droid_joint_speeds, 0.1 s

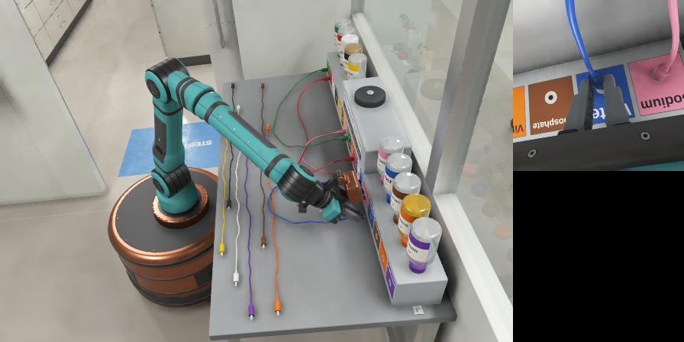R joints 38 17 92 48 46 -73, 812 -442 62, 72 11 -68, -14 99 0, 13. Camera 733 -1285 1031, -16 72 -68, 99 12 -11

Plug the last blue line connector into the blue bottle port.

[-0.03, 0.04, -0.06, -0.02, -0.01, 0.05, 1.00]
